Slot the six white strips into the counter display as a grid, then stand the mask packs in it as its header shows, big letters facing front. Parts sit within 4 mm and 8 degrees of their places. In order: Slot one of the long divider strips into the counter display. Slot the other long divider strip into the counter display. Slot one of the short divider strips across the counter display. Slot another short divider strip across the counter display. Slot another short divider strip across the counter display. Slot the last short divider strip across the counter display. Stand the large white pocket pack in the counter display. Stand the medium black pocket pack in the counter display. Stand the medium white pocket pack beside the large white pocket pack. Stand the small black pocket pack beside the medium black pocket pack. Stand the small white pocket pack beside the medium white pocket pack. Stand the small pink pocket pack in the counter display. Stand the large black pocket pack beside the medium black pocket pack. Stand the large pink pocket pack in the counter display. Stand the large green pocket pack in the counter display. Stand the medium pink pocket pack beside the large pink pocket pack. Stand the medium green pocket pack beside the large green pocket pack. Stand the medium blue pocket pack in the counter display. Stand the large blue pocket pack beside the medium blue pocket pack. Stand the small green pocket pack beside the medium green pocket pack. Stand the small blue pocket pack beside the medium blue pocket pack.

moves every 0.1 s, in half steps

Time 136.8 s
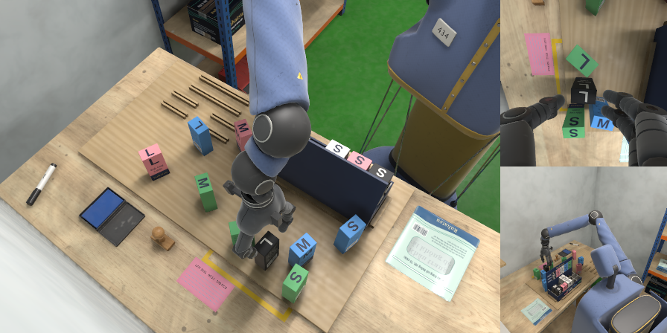C559 R500715331505600496565500576065t500456677i515543678m485543678e504589440

R503540500t500505500i500495500
R503532500t500505500m500495500
R503516500t500505500i500495500m500494500
R503502500t500505500i500495500m500494500
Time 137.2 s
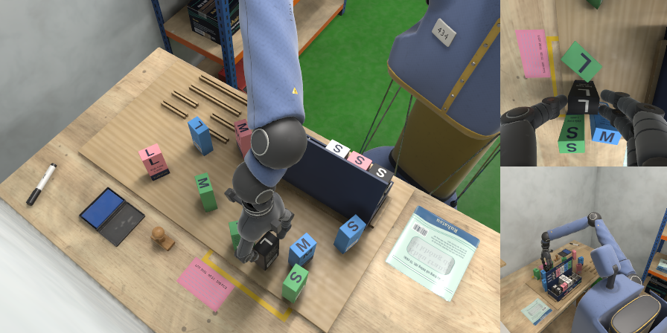C559 R500722331505600496565500576055t500461677i515538678m485538678e501593439

Rt500505500i500495500m500494500
Rt500501500i500495500m500499500
Rt500503499i500499500m500497499
Rt500506498i500497499m500495498
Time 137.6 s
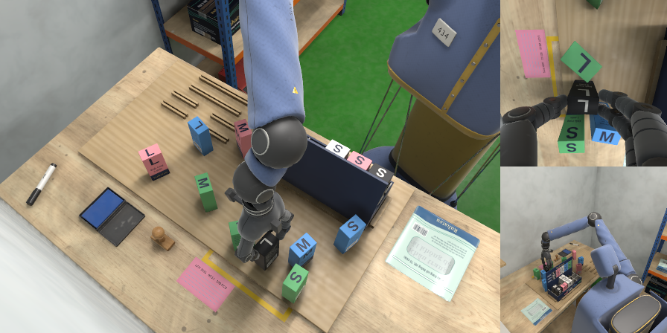C559 R500722331505600496565500576051t500462677i515535678m485535679e501593439

R502494499t500510498i500495499m500493498
R504474499500504500500t500509498
R506448501500510500500t500509498
R512414503500520500500i500494499m500493499e513464517
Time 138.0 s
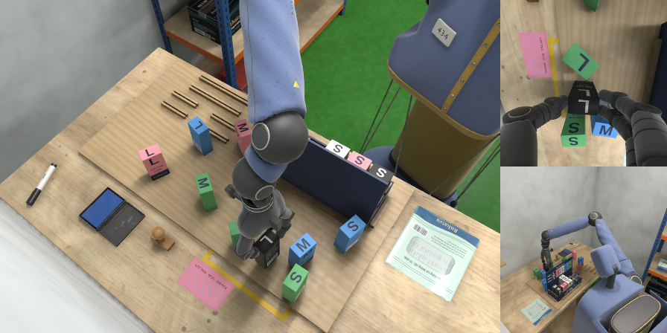C559 R500717331505600495568500573049t500464677i515535678m485535678e502590441

R519392505499528498500e520454525
R533382510499536498500
R547384514499542498500
R556388517499546498500
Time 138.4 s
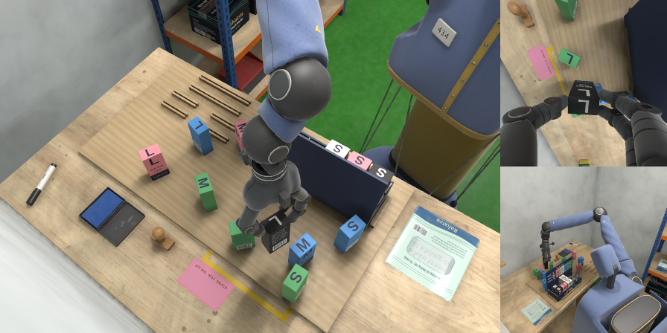C559 R506692333504600492585500553049t500464676i515535678m485535678e506579450

R564392521499548498500e520458532
R575398525500550500500e523458530
R583406532500552500500e520462530
R589414537500552497500e519466531
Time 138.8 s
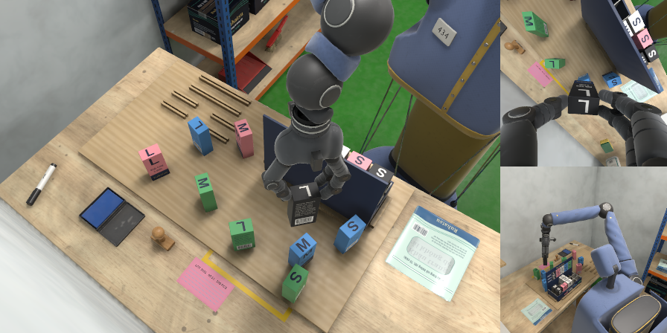C559 R521670339500599490599501516049t500464676i515535678m485535678e510569459

R593422539500552497500e520468530
R600434544499552498500e520472525
R606446549500550500500e525470526
R610466554500548500500e538458529
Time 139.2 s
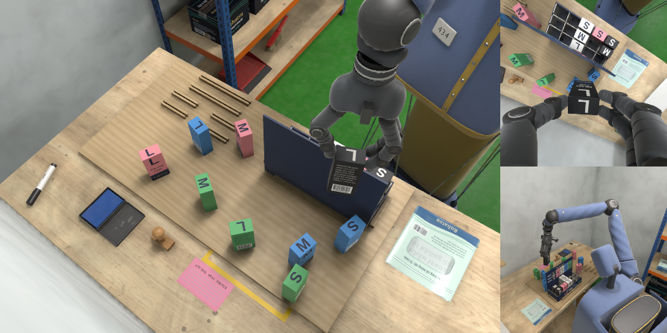C559 R542655349496599488597501477049t500464676i515535678m485535678e516561466

R610492557500546500500e530466522
R592534550500540497500e500498503
R567576537500532497500e477526480
R533606517502524499500e463544463
